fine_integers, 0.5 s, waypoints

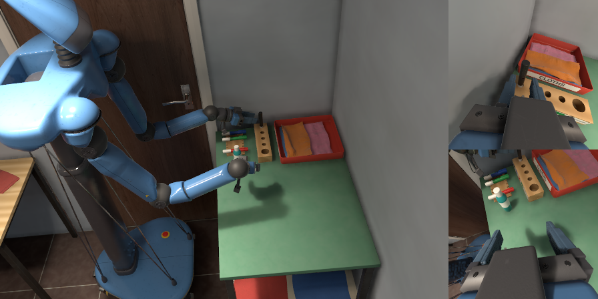R 580 -9 928, 13 70 -71, 98 -19 0, 94. L 638 349 889, 89 19 -42, 21 -98 0, 32. Base. Camera 582 -1229 2217, -5 72 -69, 99 -4 -11
58043,-941,92772,-19468,-16041,-8077,9381,63826,34945,88946,-25436,-2632,-16202,3193,0,0,0

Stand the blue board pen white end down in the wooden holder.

58051,-939,92769,-19471,-16041,-8075,9381,60048,34698,89120,-28961,-1889,-10779,3193,11,6,0
